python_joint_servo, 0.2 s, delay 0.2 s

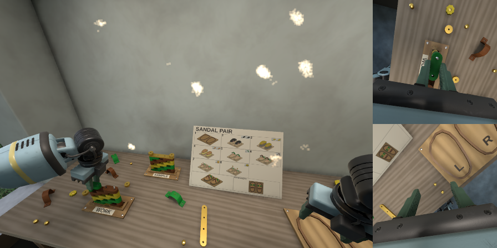R joints 135 64 -105 131 -96 88 97, 425 -299 180, 23 -13 -96, -52 -86 -1, 66. L joints 104 66 -80 104 -105 102 126, 473 436 122, -3 25 -97, 100 1 -3, 20. Torso joints 426. Base. Camera 194 15 548, 89 15 -43, 16 -99 0
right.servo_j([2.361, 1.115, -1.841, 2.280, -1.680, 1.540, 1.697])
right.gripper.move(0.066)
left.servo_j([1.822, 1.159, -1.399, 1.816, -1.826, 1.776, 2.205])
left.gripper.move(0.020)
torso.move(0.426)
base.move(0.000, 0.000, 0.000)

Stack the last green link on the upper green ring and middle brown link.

left.servo_j([1.807, 1.161, -1.404, 1.825, -1.845, 1.757, 2.217])
left.gripper.move(0.000)
